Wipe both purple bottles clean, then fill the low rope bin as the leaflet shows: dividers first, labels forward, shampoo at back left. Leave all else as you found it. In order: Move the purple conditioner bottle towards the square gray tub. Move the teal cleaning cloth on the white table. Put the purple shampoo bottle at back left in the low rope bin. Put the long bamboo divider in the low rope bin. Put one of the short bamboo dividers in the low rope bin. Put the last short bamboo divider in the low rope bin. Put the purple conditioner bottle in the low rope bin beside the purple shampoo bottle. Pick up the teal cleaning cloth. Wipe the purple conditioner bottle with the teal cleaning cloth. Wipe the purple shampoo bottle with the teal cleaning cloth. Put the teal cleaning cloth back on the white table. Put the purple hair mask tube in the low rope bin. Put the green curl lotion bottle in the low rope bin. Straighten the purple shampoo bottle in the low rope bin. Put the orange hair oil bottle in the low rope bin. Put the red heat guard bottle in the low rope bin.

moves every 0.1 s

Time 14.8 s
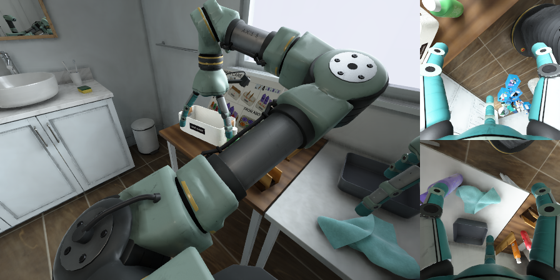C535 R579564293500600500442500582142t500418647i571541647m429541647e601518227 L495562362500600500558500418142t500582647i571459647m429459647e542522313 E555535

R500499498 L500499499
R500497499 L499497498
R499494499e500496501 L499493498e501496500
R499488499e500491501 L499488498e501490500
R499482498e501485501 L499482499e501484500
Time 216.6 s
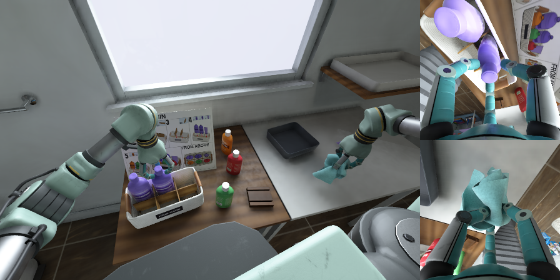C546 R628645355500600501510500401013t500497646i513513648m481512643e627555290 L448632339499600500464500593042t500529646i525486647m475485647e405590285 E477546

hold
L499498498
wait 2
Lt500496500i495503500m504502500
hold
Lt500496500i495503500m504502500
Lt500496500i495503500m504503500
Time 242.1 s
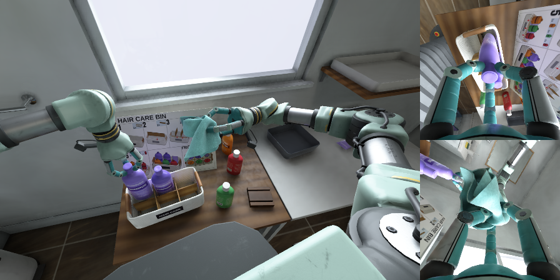C546 R495588346412493453506400504011t500500645i515512650m483513643e596572326 L429615331500600501441500581021t500518646i516491646m484490646e381552277 E477546

L499446498
L499446498
L499456499
L500473499
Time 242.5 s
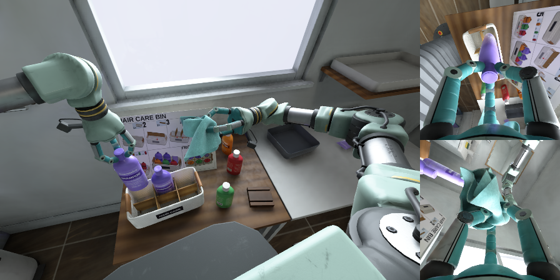C546 R495588346412493453506400504011t500500645i515512650m483513643e596572326 L428598331501600501441500581020t500517646i516491646m484490646e382539276 E477546

hold
hold
hold
hold
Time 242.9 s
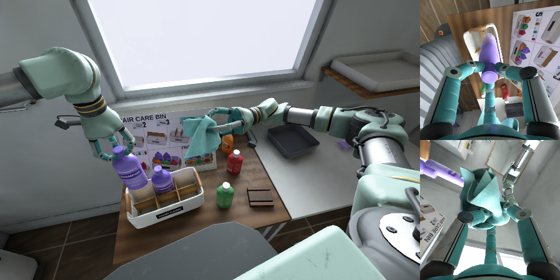C546 R495589346412493453506400504011t500500645i515512650m483513643e596572326 L429597331501600500441500581020t500517646i516491646m484490646e382537276 E477546

hold
hold
L499498497
hold
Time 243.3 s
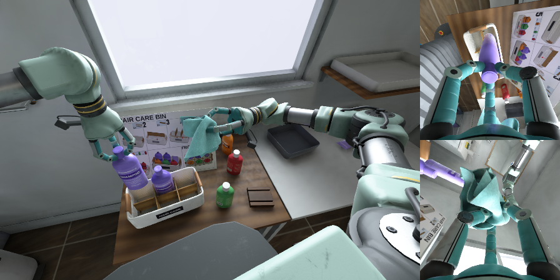C546 R495588346412493453506400504011t500500645i515512650m483513643e596572326 L428597331501600500441500581020t500517646i516491646m484490646e382537276 E477546

hold
hold
hold
R483503486500502500500 L499483486500491500500
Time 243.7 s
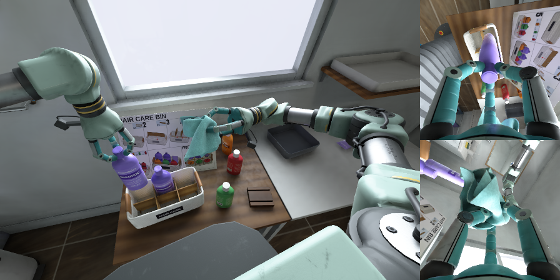C546 R495589346412493453506400504011t500500645i515512650m483513643e596572326 L428597330501600500441500581020t500517646i516491646m484490646e382537276 E477546

R466509473500504500500 L499468474500481500500
R454513463500505500500 L498457465500475500500
R452513461500506500500t500525482 L497456463500473500500
R452513462500506500500 L497455463500473499500
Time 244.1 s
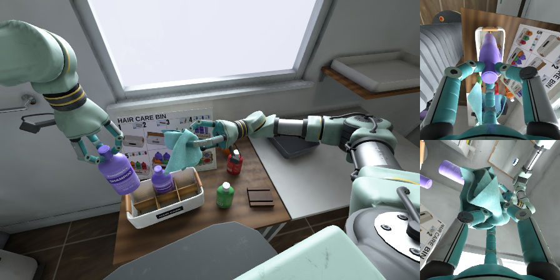C546 R479593334409493458507400503011t500500646i515512650m483513643e593577326 L428583319501600501420500559020t500517646i516491646m484490646e379525269 E477546

R452513463500506500500 L498455464499473499500
R453514463500506500500 L498455465499473499500i469515478
R453514463500506500500 L498458467499475499500
R453514463500506499500 L499471476500483499500
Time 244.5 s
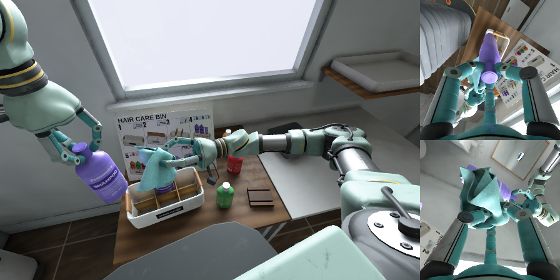C546 R462599321407492465507400503011t500499646i515512650m483513643e585586328 L427568307502600501405501531020t500517646i516491646m484490646e378510257 E477546

R456512465500506499500 L500485487
R470508475 L500495496499498500500
hold
R497500497 L500498500
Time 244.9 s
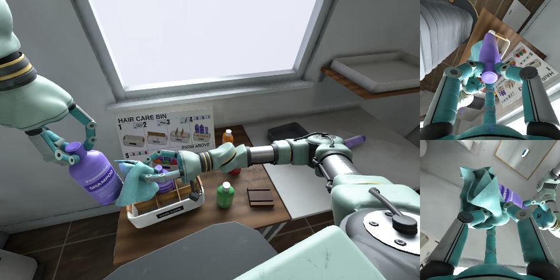C546 R452602314405493469507400503011t500499646i515512650m483513643e578595328 L427566306502600501404502527020t500517646i516491646m484490646e378507254 E477546

R501499499500501500500
hold
hold
hold
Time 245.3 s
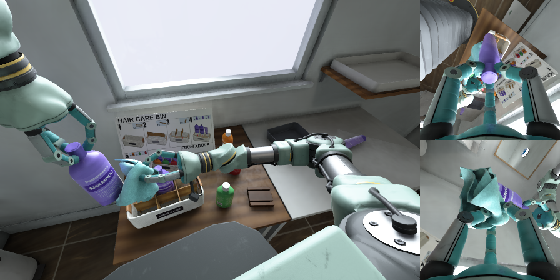C546 R452602314405493469507400503011t500499646i515512650m483513643e577595328 L427566306502600501404502527020t500517646i516491646m484490646e378507254 E477546

hold
hold
R500499500
hold
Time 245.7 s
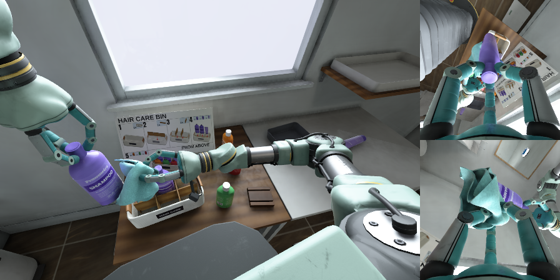C546 R452602314405493469507400503012t500499646i515512650m483513643e577595328 L427566306502600501404502527020t500517646i516491646m484490646e378507254 E477546

hold
hold
hold
hold
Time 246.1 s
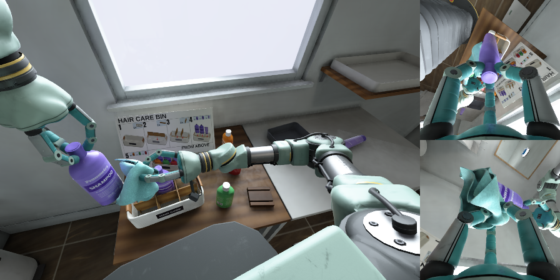C546 R452602314405493469507400503012t500499646i515512650m483513643e577595328 L427566306502600501404502527020t500517646i516491646m484490646e378507254 E477546

R482496492 L500498499501498499500
R464497486501500500500 L501498499501496499500
R452508482
R454524484 L499498498500500499500
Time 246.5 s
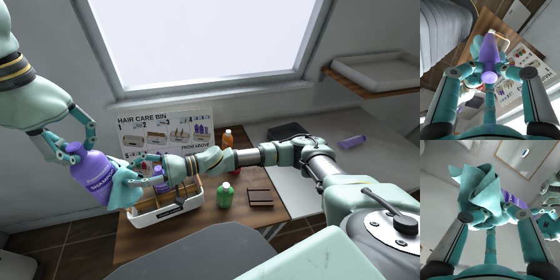C546 R440603310405493468507400502012t500499646i515512650m483513643e568598330 L427566306503600501403502524020t500517645i516491646m484490646e378507254 E477546

R469541489 L499498498500507499500
R486546494 L501498499500515499500i469515478m532518476
R499516498 L502497499500520500500t500478488i469516478m533519474
R504476499500501500500 L503497499500521500500
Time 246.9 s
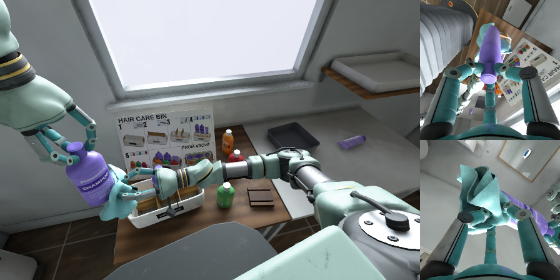C546 R435614308405493469507400502011t500499646i515512650m483513643e560607325 L427566306503600501409503541021t500516645i515489646m483490647e377509255 E477546

R506445500 L503497499500522500500
R507444500 L502498499500522500500t500479488i471518478m534517474
R503479500 L501499499500522499500i472521478m536515473
R498521498 L500499499500521499500
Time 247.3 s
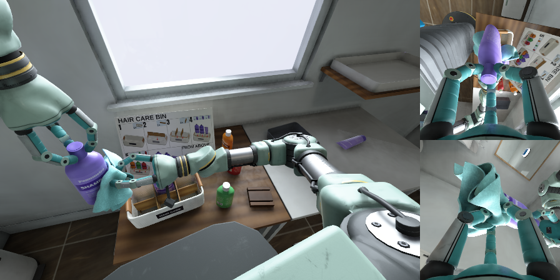C546 R436601309405493469507400502011t500499646i515512650m483513643e562598331 L427566306503600500423502564021t500516645i514487646m482492647e376512257 E477546

R496551498 L501499499500521499500
R497553498 L501498499500522500500
R499518498 L502497499500522500500t499479488i473522478m537514473
R501477498 L502497499500522499500
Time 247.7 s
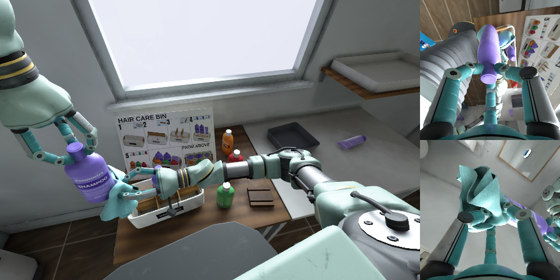C546 R435614308405493469507400502011t500499646i515512650m483512643e560607325 L428566306502600498443503582020t500516645i514488646m482491647e376515258 E477546

R503446499 L501497499500521499500
R505444500 L501498499500521499500
R501479499 L501499499500521500500
R496521498 L502499499501522499500t499480488i473522478m537514472
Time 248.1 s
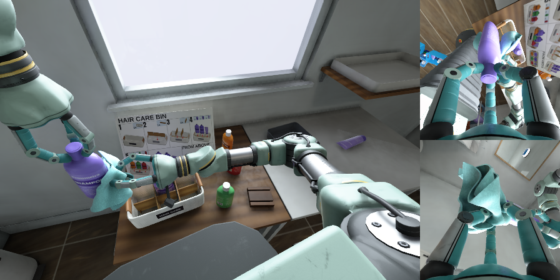C546 R436601309405493469507400502011t500499646i515512650m483513643e562598331 L427566306501600498467503594021t500516645i515488646m482491647e376518260 E477546

R493551497 L502499499500522499500
R494554497 L502498499500522499500t499480489
R496519497 L502497499500522499500
R499477498 L502497498500522499500t499479489i470518479
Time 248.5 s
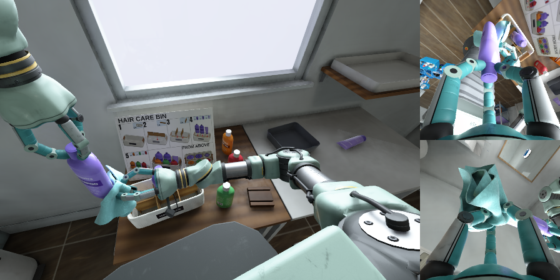C546 R434614308405493469507400502011t500499646i515512650m483512643e559607325 L428566306501600497494503600021t500517645i519494645m487487646e376521262 E477546

R502446499 L501498498500522499500t499478488i468514479m532518474
R507440500 L502498498500523499500t499478488i466511479m529519475
R520453505 L502499498500528499500t499478487i465510479m528520475
R534468509 L502498499500535499500
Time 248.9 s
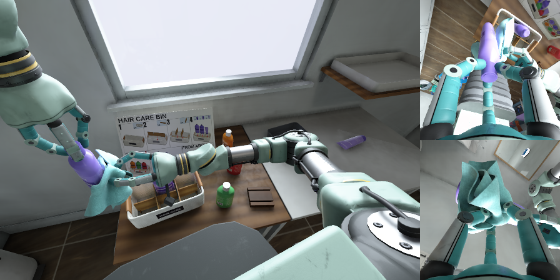C546 R438596309405493469507400502011t500499646i515512650m483512643e563596332 L428566306500600497525502597021t500517645i520495645m488487646e376524264 E477546

R543480513 L502499498500540500500i465510479m528521474e502507506
R544483512 L502498499500542500500e502501503
R531484508 L502498498500542500500i463510476m526522477e502497501
R515484503 L501498498500539500500e502498501
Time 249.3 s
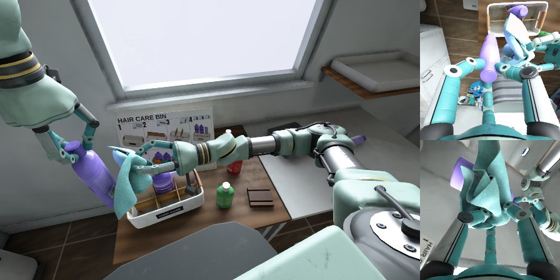C546 R451590313405493469507400502011t500499646i515512650m483512643e576588331 L428566306499600497570503572021t500517645i520494646m488488645e375525265 E477546

R503489500 L500498498500527500500
hold
Li463510477m527522477
hold
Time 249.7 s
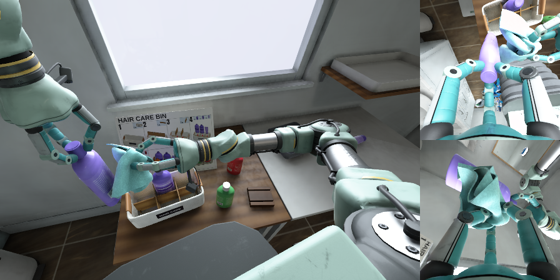C546 R451588314405493469507400502011t500499646i515512650m483512643e578586332 L428566306498600497581503558020t500517645i517491646m485490646e376524265 E477546

L501498499500500500500
Li468513478m531519475
Li472517479m534515475
Li476520481m537512475
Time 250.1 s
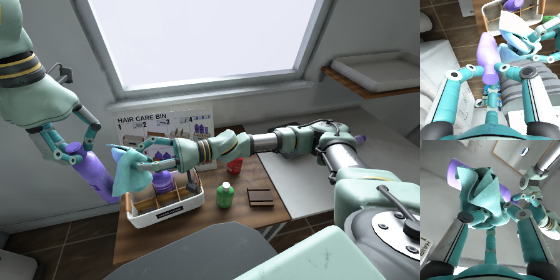C546 R451588314405493469507400502011t500499646i515512650m483512643e577586332 L428566306498600497581503558021t500517645i510486645m479496646e376524265 E477546

Li478521481m538510474
hold
Li477521481m538510474
hold
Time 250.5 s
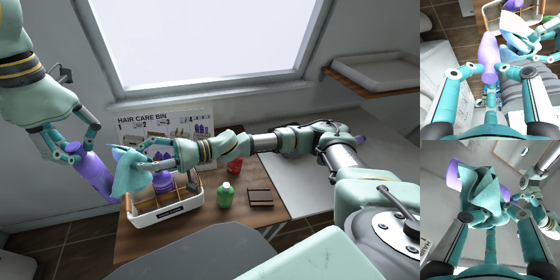C546 R451588314405493469507400502011t500499646i515512650m483512643e577586332 L428566306498600497581503558020t500517645i514488646m482492646e376524265 E477546

L501497498t499478488i474521479
hold
Lt499478488i470519477m534515476
hold
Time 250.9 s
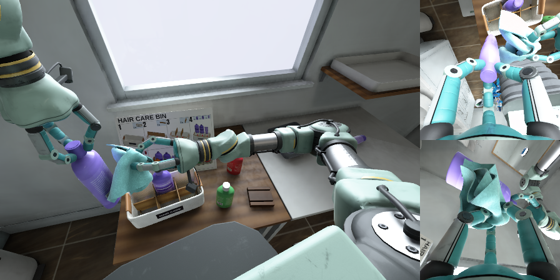C546 R451588314405493469507400502011t500499646i515512650m483512643e577586332 L428566306498600497581503558021t500517645i520494646m488487645e376524265 E477546

Lt499478488i466513478m529519478
Li464511477m526520478
hold
Li463510477m526521479
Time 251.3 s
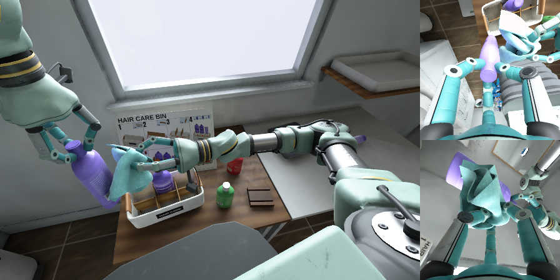C546 R451588314405493469507400502011t500499646i515512650m483512643e577586332 L428566306498600497581503558021t500517645i520494647m489488645e376524265 E477546

hold
Li463510476m526521478
hold
hold
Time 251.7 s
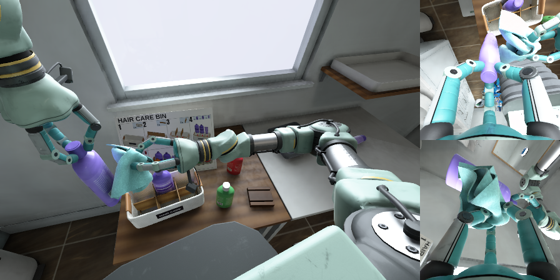C546 R451588314405493469507400502011t500499646i515512650m483512643e577586332 L428566306498600497581503558021t500517645i517491646m485490646e376524265 E477546

hold
Li467514477m531519476
Li469517478m533516476
Li472519479m535513476
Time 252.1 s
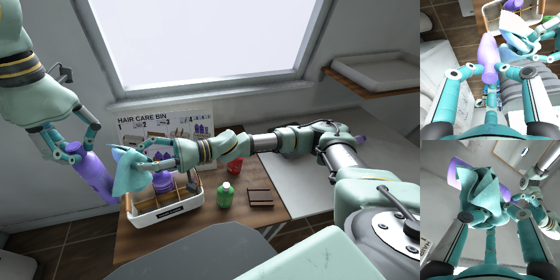C546 R451588314405493469507400502011t500499646i515512650m483512643e577586332 L428566306498600497581503558021t500517645i512487645m481494646e376524265 E477546

L500498499
R515498505 L500506505500489500500i474520479m536512476
R535498514 L500517512500473501500
R553499521 L501526519500461501500
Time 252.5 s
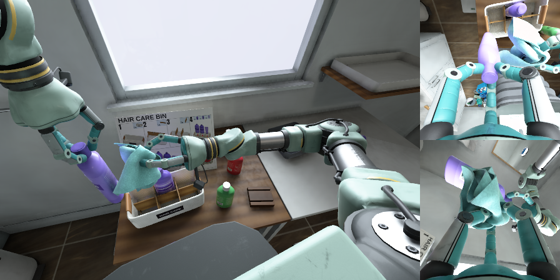C546 R459588317405493469507400502011t500499646i515512650m483512643e582584331 L428570309498600497568503573020t500517645i514488646m482493646e377525266 E477546

R560499524 L502528522500455502500i473520478m536512475
R561499524 L502529522501454502500
R559498523 L501529522501454502500
R544498517 L499530521501455501500
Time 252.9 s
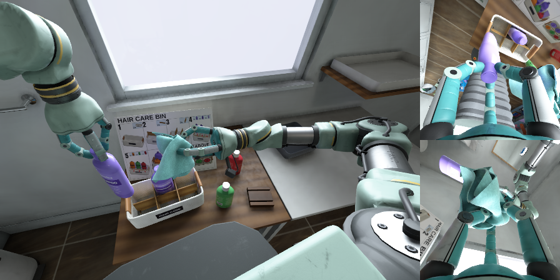C546 R480588326405493469507400502011t500499646i515512650m483512643e599576322 L428581318498600496518504598020t500517645i517490646m485491646e379527270 E477546

R523498508 L499529521501455501500
R506499501 L498529521501454501500
L499530522500454502500i467516477m531517476
L499530522500454502500i466513477m528519477
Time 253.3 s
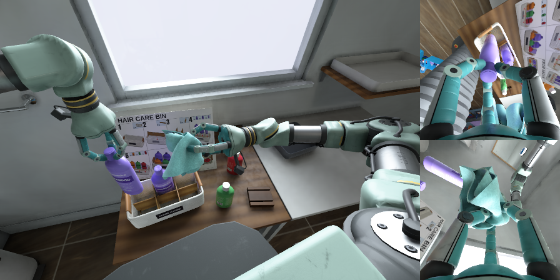C546 R483588327405493469507400502011t500499646i515512650m483512643e603574320 L428593326499600495462504592021t500517645i520494646m489487645e382530274 E477546

L500529521500455502500i464511477m526520478
L500521515501466501500
L500510507
L499501501501494500500
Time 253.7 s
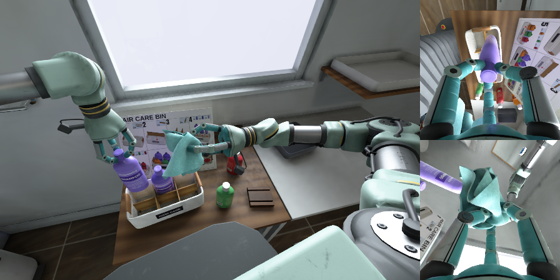C546 R483588327405493469507400502011t500499646i515512650m483512643e603574319 L428600331500600495431504572021t500517645i519493646m487488645e385533278 E477546

hold
Li464512476m527520478
hold
hold
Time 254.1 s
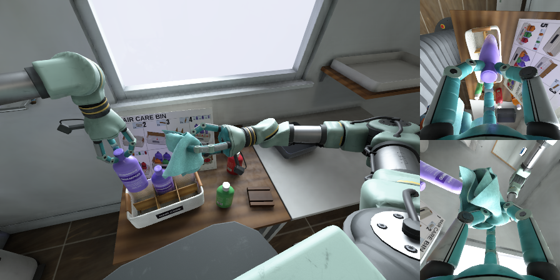C546 R483588327405493469507400502011t500499646i515512650m483512643e603574320 L428600332500600495430503572020t500517645i518492646m486489645e385533278 E477546

hold
hold
L500498498i465513476m528520478
hold
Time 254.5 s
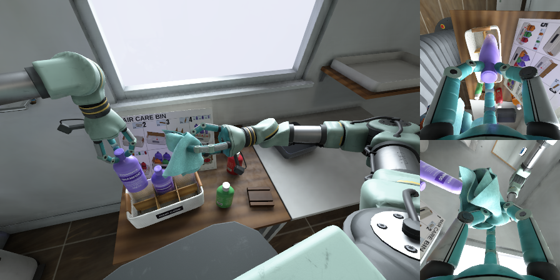C546 R483588327405493469507400502011t500499646i515512650m483512643e603574320 L428600332500600495430503572020t500517645i517490646m485491646e385533278 E477546

hold
hold
Lt500478487i471518478m534514477
Li474520479m536511476
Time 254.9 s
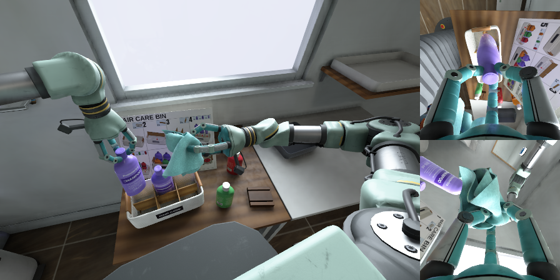C546 R483588327405493469507400502011t500499646i515512650m483512643e603574320 L428600332500600495430503572021t500517645i510486645m480496646e385533278 E477546

Li476521480m537509476
hold
Li476522479m537509476
hold
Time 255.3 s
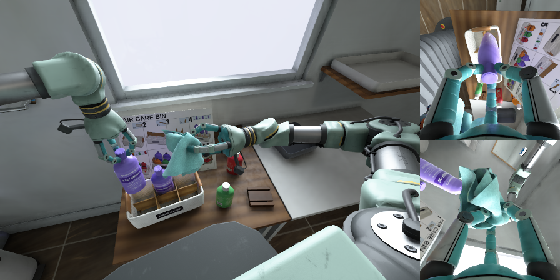C546 R483588327405493469507400502011t500499646i515512650m483512643e603574320 L428600332500600495431503572020t500517645i514488646m482493646e385533278 E477546

hold
Li471520477
hold
Lm531515478
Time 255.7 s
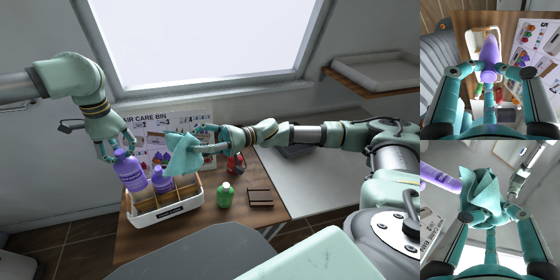C546 R483588327405493469507400502011t500499646i515512650m483512643e603574320 L428600332500600495430503572021t500517645i519493646m487488645e385533278 E477546

L499500498
L499510498500502500500i465514477m528519479
L499522498501504500500
L499533499i464512476m527520479
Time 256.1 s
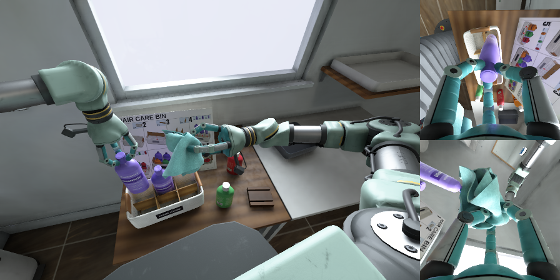C546 R483588327405493469507400502011t500499646i515512650m483512643e603574320 L428605332500600496433503574021t500517645i519493646m487488645e385535279 E477546

L499540499
L499543498
L500544498
L500540498
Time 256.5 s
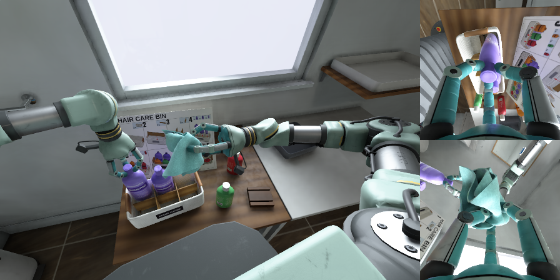C546 R483588327405493469507400502011t500499646i515512650m483512643e603574320 L428621332500600496433503574021t500517645i518492646m486489646e384547280 E477546

L500535498t500478488i464514475m528520478
L500526498
L500518498e504512504
Re496499503 L500509498
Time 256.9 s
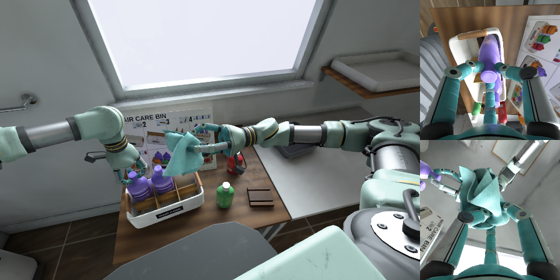C546 R483588327405493469507400502011t500499646i515512650m483512643e603574320 L428631332500600496433503574020t500517645i516489646m484492646e385554281 E477546

hold
Li468518476m532514477
hold
Li471520477m534512477
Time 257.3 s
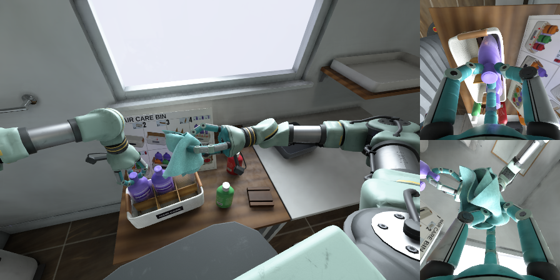C546 R483588327405493469507400502011t500499646i515512650m483512643e602574320 L428632332500600496433503574020t500517645i514488646m482493646e385554281 E477546

hold
hold
hold
L499499499500506500500
